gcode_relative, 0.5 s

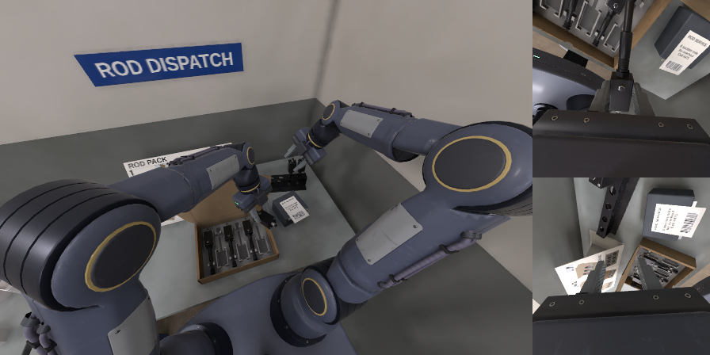R 438 -305 1148, 34 33 -88, -89 -17 -41, 50. L 320 -135 1079, -27 -17 -95, 41 -91 5, 33. Base. Head -23 48. Camera 45 -33 1588, 61 -26 -75, -39 -92 0

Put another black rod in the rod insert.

T1 G91 G1 X51.4 Y-35.5 Z-28.0 A-7.0 B10.0 C-14.6 S49.6
T2 G91 G1 X-12.2 Y6.5 Z-61.1 A3.5 B-8.2 C-14.9 S0.0
